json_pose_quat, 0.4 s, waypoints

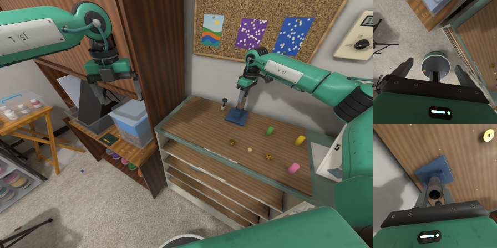R 677 -435 999, 0 0 -100, -49 87 0, 36. L 570 120 1139, 0 0 -100, 0 -100 0, 110. Base. Camera 139 -18 1381, 72 -15 -68, -20 -98 0
{"right": {"position": [0.677, -0.435, 0.999], "rotation": [0.003, 0.255, -0.967, 0.001], "gripper": 0.036}, "left": {"position": [0.570, 0.120, 1.139], "rotation": [0.001, -1.000, 0.000, 0.001], "gripper": 0.110}, "base": [0.000, 0.000, 0.000]}

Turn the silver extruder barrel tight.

{"right": {"position": [0.676, -0.435, 0.999], "rotation": [0.003, 0.241, -0.971, 0.000], "gripper": 0.030}, "left": {"position": [0.570, 0.121, 1.139], "rotation": [0.000, -1.000, 0.000, 0.001]}, "base": [0.000, 0.000, 0.001]}
